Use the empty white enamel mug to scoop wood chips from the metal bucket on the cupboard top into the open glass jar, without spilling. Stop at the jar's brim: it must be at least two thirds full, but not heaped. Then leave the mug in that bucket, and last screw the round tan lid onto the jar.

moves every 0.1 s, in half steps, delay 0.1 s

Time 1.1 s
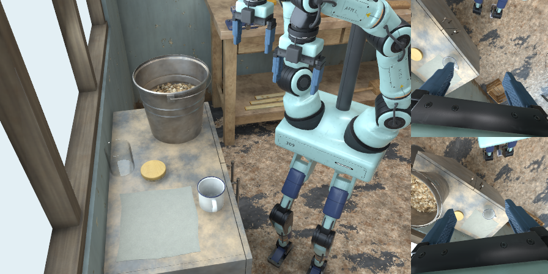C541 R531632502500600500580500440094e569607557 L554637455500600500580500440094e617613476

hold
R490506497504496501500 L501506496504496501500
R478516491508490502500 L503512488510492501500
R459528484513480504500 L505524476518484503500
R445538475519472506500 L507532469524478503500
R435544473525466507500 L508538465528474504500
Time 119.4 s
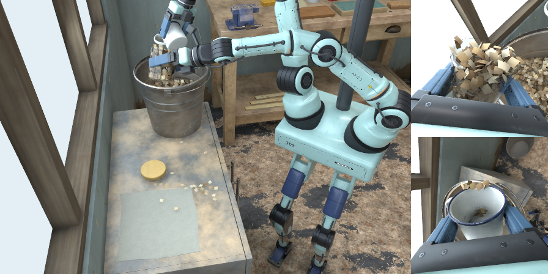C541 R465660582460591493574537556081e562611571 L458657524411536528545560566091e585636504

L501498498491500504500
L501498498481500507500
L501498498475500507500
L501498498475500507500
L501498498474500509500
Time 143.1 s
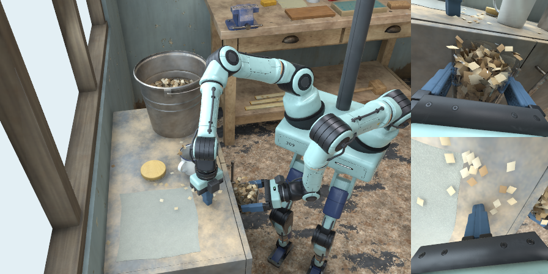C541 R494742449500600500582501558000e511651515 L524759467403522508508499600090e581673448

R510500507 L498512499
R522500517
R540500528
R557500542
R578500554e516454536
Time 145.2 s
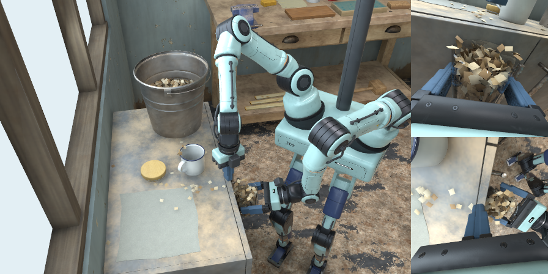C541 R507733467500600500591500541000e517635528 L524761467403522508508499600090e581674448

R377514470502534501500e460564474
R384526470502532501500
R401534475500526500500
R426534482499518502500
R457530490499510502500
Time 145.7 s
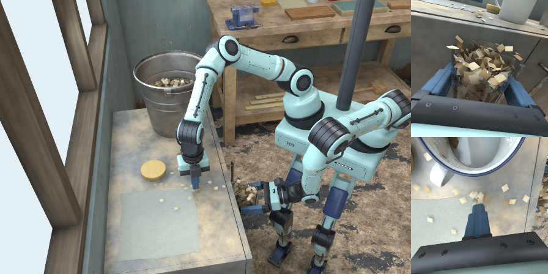C541 R481737460501600501598499517000e509650521 L524761467403522508508499600090e581674448

R485522495
R506514500
R520506502
R534500504
R546498507
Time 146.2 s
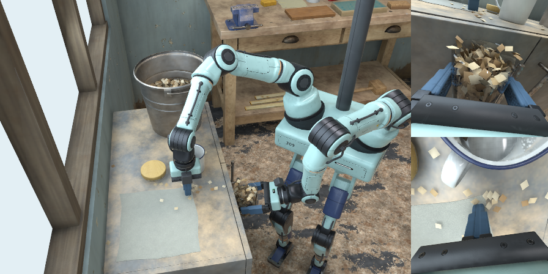C541 R479741460501600500599499514000e509652520 L524761467403522508508499600090e581674448

R554500508
R558502509
R558504509
R556504508
R568504510
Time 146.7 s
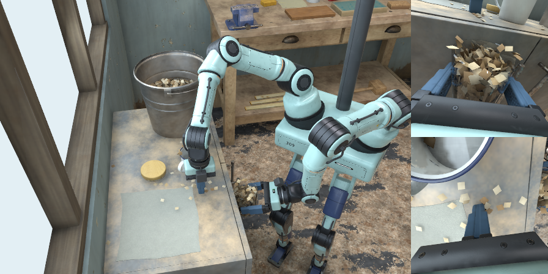C541 R490741461500600500599500515000e512645522 L524761467403522508508499600090e581674448

R582500512
R604500516
R616500517
R616496515e529464500
R604492514e525470499
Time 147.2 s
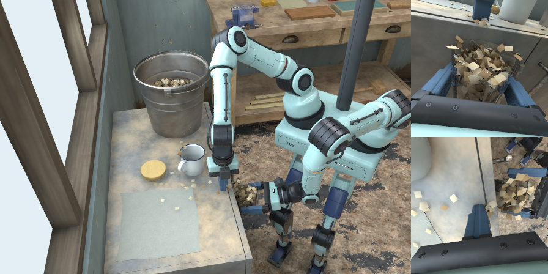C541 R510742464500600500599500515000e517637523 L524761467403522508508499600090e581674448

R568492510
R532496505
hold
hold
hold
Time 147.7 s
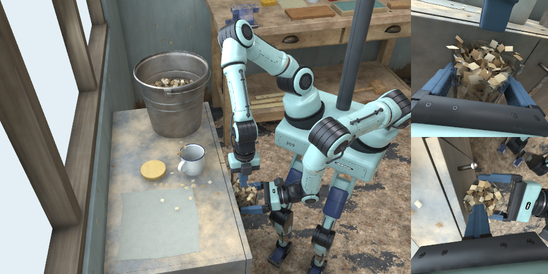C541 R525741466500600500599500515000e521633523 L524761467403522508508499600090e581674448

R466478501
R433456501500502500500
R406444501
R399448504500502500500
R393456502500502500500
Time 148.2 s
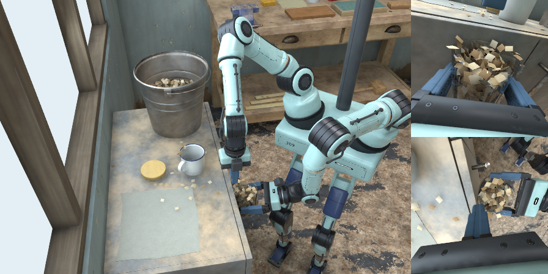C541 R513733466500600500599500514000e520632528 L524761467403522508508499600090e581674448

R389462501
R387474502500502500500
R384480504
R382490503500504500500
R382496503
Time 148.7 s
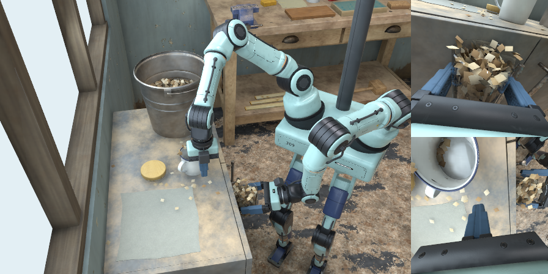C541 R487726467501600500599499512000e515638528 L524761467403522508508499600090e581674448

R383508501
R385518502499502502500
R387532502
R393542502499502502500
R412546501499502502500
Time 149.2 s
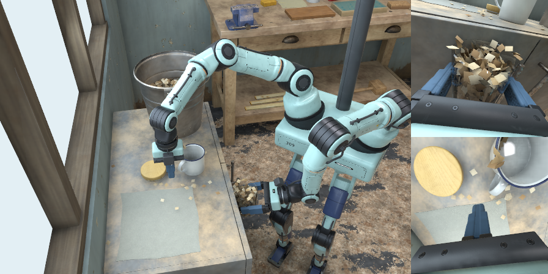C541 R460729467501600500599499510000e507656521 L524761467403522508508499600090e581674448

R431546501
R446542501
R454540501
R471534500
R488526499
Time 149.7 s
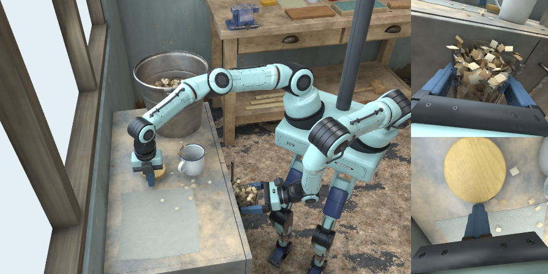C541 R445739468501600500600499509000e505674512 L524761467403522508508499600090e581674448

R506514500
R520504502
R539500503500504500500
R555500504e497438547
R572500504500504500500
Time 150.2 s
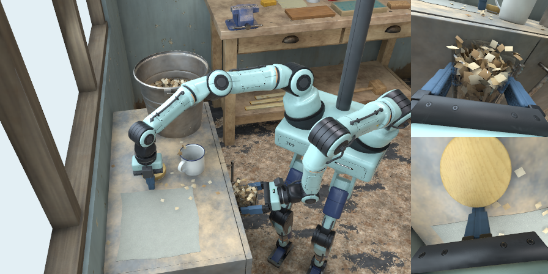C541 R449742468500600500600500508000e504667518 L524761467403522508508499600090e581674448

R584500504
R593500504500496500500
R596500507501494498500
R597500510501498498500
R595500511501506498500
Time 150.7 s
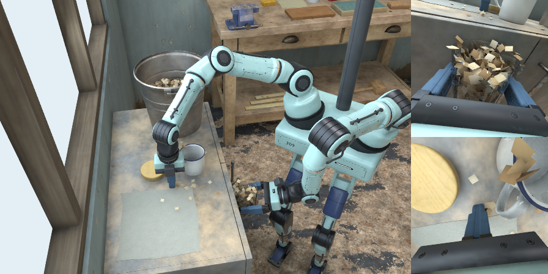C541 R469742469500600500600500510000e508651526 L524761467403522508508499600090e581674448

R589500509501520498500
R584500506501532498500
R586500498500540500500
R590500491500540500500
R596500485501528498500
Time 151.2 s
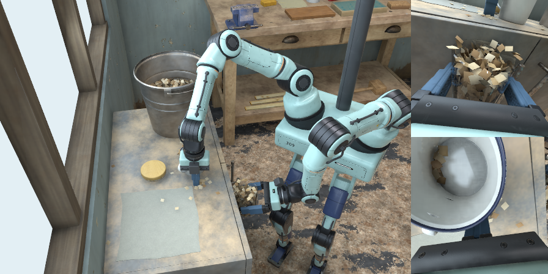C541 R489742470499600500599501489000e514640527 L524761467403522508508499600090e581674448

R597502481501514498500e521478485
R609500478501502498500e522480481
R617500476500496500500e523480478
R498500501500500500500
hold
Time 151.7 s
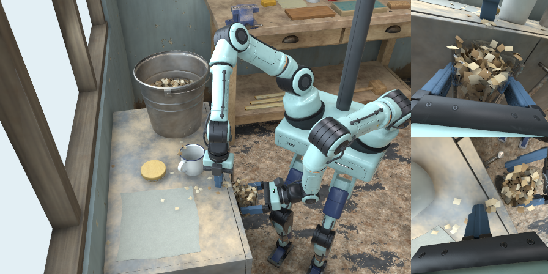C541 R504742468500600500598500480000e517637525 L524761467403522508508499600090e581674448

hold
R501500498
hold
hold
R491498502500492500500 L501498502500504500500
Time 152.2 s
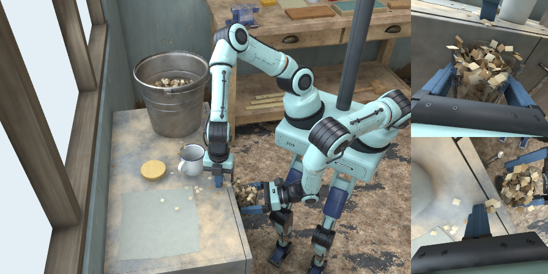C541 R504742467500600500598500480000e517636525 L524761467403522508508499600090e581674448

R482498505500482500500 L500500506500510500500
R476498505500480500500 L500500508500514500500
R476500503500484500500 L499500510500516500500
R501500498 L500498508500512500500
R532502497
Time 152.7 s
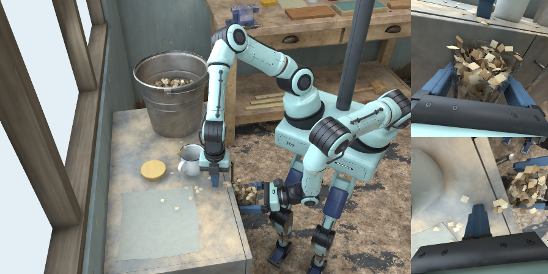C541 R501742468500600500600500490000e516637526 L524761468404522515515498599090e581674447

R573502492
R603500491
R609496490
R600494494
R566494496
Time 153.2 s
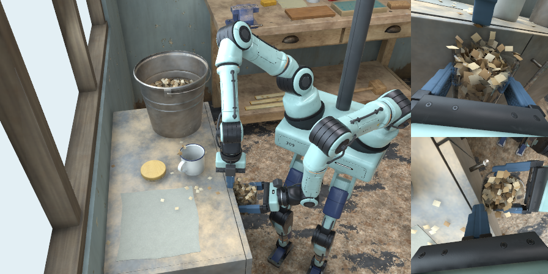C541 R517742466500600500600500491000e520634523 L524761469404522518518499598090e581674447

R534496498
hold
hold
hold
R467484499
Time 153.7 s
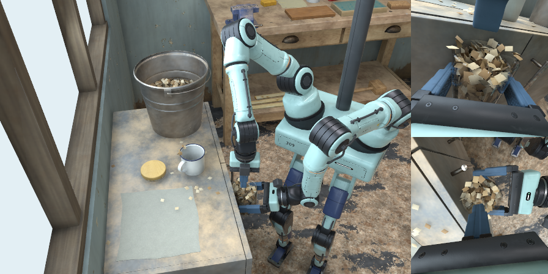C541 R525741466500600500600500491000e523632521 L524761469404522518518499598090e581674447

R432466497500498500500
R402458494500496500500
R395466494
R391478495501496498500
R389488495e467536507
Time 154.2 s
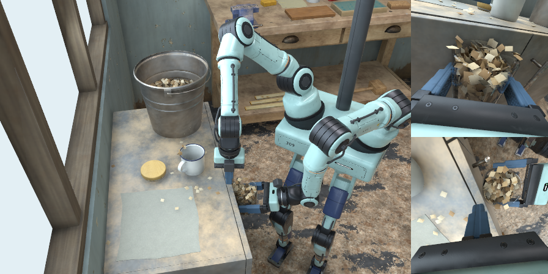C541 R510735465500600500600500493000e521632525 L524761469404522518518499598090e581674447

R389498495500496500500
R389508495
R393518496499496502500
R399528495
R416530496
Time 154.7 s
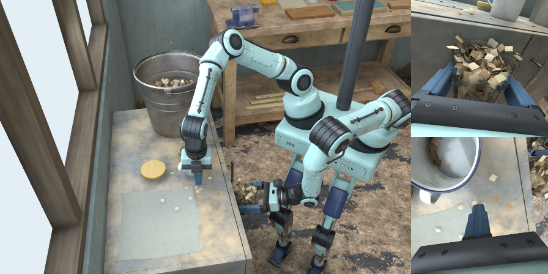C541 R485734464501600500600499496000e513642524 L524761469404522518518499598090e581674447

R437530496500498500500
R465524498
R488520499
R508512500
R523504499
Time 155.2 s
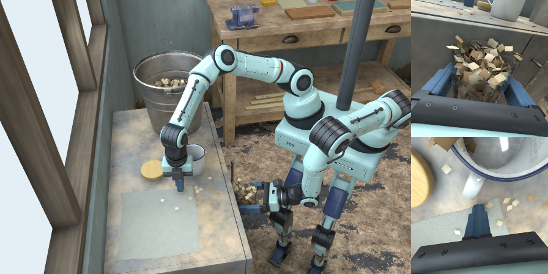C541 R472741463501600500600499497000e508652521 L524761469404522518518499598090e581674447

R538500497499496502500
R549498496500492500500
R559500497500484500500
R565500498500480500500
R572502502500478500500
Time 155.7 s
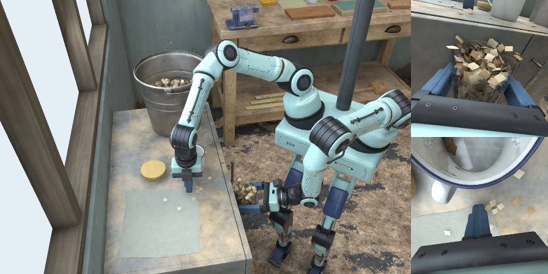C541 R480741462500600500600500502000e510648522 L524761469404522518518499598090e581674447

R576502506500482500500
R586502511500488500500
R596502514e520466510
R610502516
R618502516
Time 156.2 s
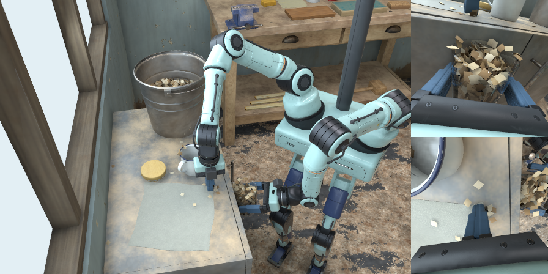C541 R501742464500600500599500514000e516639524 L524761469404522518518499598090e581674447

R620498517
R608496517
R572496511
hold
hold
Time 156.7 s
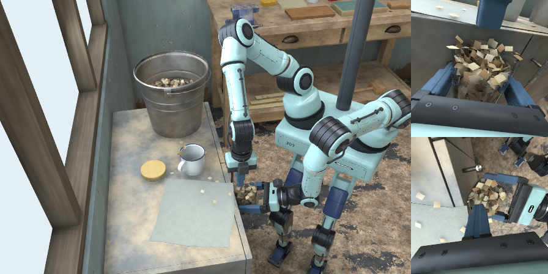C541 R523741468500600500599500515000e522632523 L524761469404522518518499598090e581674447

R500500500
hold
hold
hold
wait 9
R475474480500490500500 L501498490499496502500
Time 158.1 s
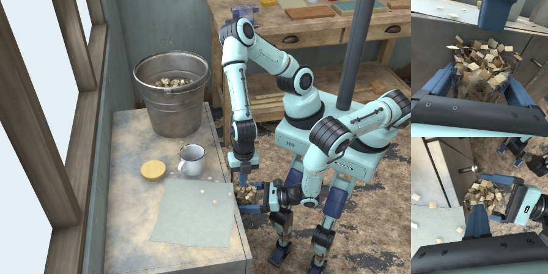C541 R524741468500600500599500514000e522632523 L524761469404522518518499598090e581674447

R447452459500480500500 L502498480499492502500
R422448440500470500500 L504498472500490500500
R415466433501464498500 L504498472500490500500
R410492430500462500500 L504498472500490500500
R410514432500464500500 L503498474500490500500
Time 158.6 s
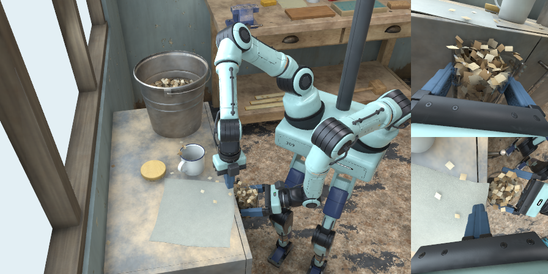C541 R508733455501600500593499536000e518638520 L525761463403522511511499599090e583674445

R422530440499470502500 L503498484
R439536453499478502500
R464532473
R487526488 L500498500
R506514502e494506505
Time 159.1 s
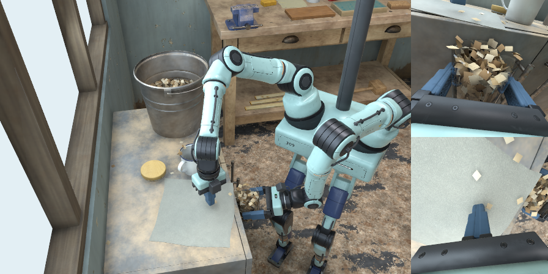C541 R496740446500600501587499550000e513651512 L525761461403523508508499600090e583674445

R520506510
R528500517
R532498520
R525500516
hold
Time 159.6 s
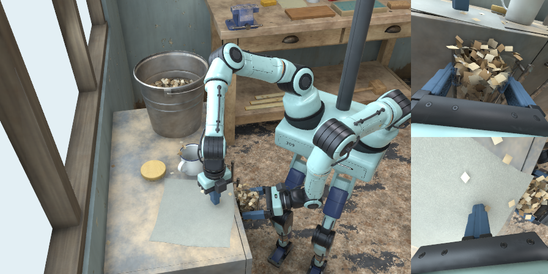C541 R502740449500600500587500550000e513648514 L525761461403522509508499600090e583674445

hold
hold
hold
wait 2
R518500509
R539500522499498498500
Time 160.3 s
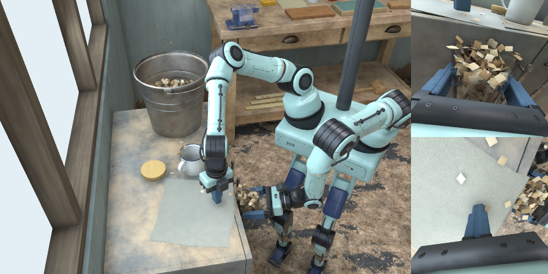C541 R502740449500600500587500550000e513647515 L525761461403523509508499600090e583674445

R570498539
R587498551500500500500
R594494555500504500500
R580490548500510500500
R523476530500520500500
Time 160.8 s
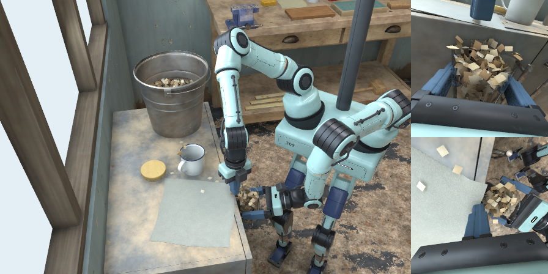C541 R519740459500600500587500549000e517639519 L525761461403522509508499600090e583674445

R462466510500528500500
R419464499501534498500
R409472496501536498500
R409484498502538499500
R409496498502538501500
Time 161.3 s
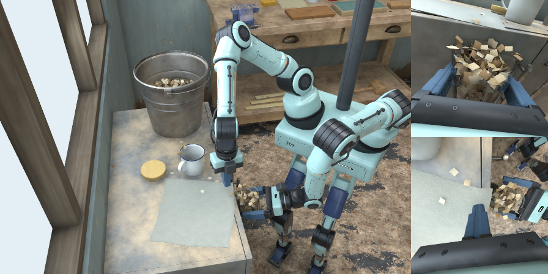C541 R506733461501600500597499524000e518635524 L525761461403523509508499600090e583674445

R407510498500538500500
R407522496500534500500e469546491
R420532497500528500500
R438534498499520502500
R465528500499512502500
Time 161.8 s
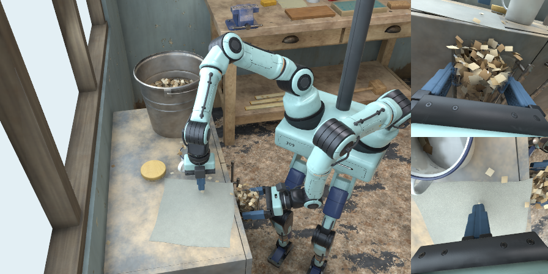C541 R488737460501600500600499501000e513643522 L525761461403523508508499600090e583674445

R486520498
R507510498
R523504499
R544500500
R561500499
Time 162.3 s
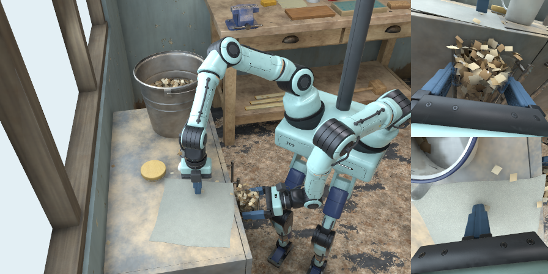C541 R488740460501600500600499497000e512646521 L525761461403522509508499600090e583674445

R578498496
R593498496
R607498496
R618498497
R616494496
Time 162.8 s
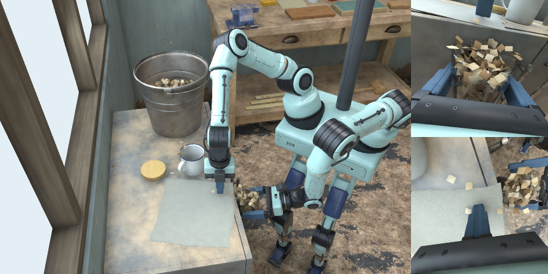C541 R510740459500600500600500497000e518637519 L525761461403522509508499600090e583674445

R605492497
R567494499
hold
R506500502
hold
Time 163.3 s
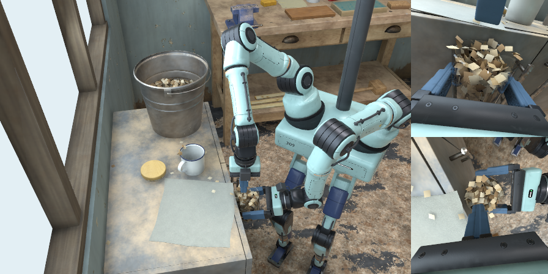C541 R525739459500600500600500497000e523634518 L525761461403522509508499600090e583674445

hold
hold
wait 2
R465484498500500500540
R430470496500500500540
R401466498500504500540e479512523
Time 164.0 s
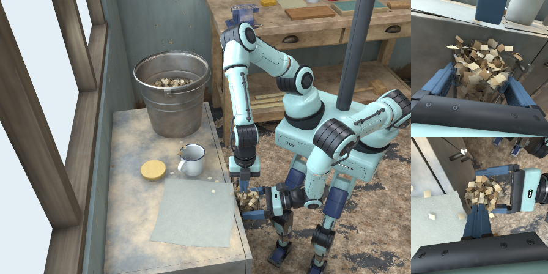C541 R521738459500600500600500497031e522634519 L525761461403522509508499600090e583674445

R394476498500506500540e475522515
R394498498500508500538e469534506
R399516497499508502500
R423532498
R448534499
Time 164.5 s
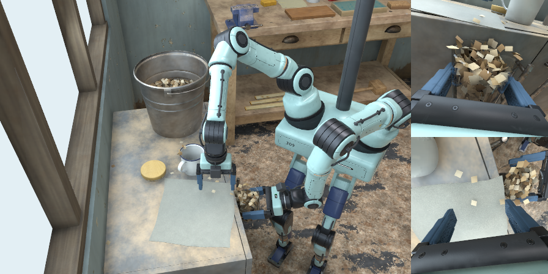C541 R498736458500600500600499492094e515641520 L525761461403523509508499600090e583674445

R475530501
R490522499
R499514498500500500500
R499508498
R490502497500498500500
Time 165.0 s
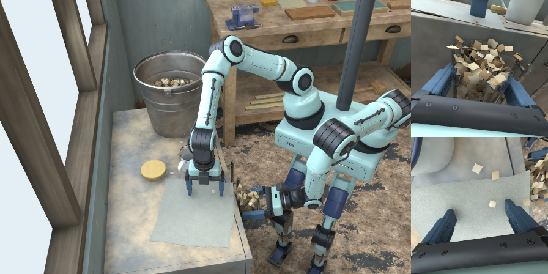C541 R493741458500600500600500492094e513645519 L525761461403523509508499600090e583674445

R480502496500496500500
R467502492500494500500
R457500490500492500500
R451500488500490500500
R450502487500490500500
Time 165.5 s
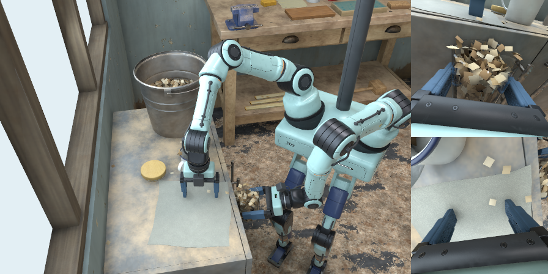C541 R488741457500600500600500495094e512648518 L525761461403522509508499600090e583674445

R450502487500490500500
R451502490500490500500
R449502489500490500500
R449502489500490500500
R450502487500490500500
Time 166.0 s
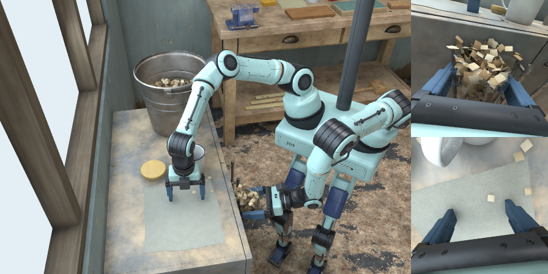C541 R475742453500600500600500504093e509657514 L525761461403523509508499600090e583674445

R452502486500490500500
R450502485500490500500
R451502488500490500500
R457502490500490500500
R469502493
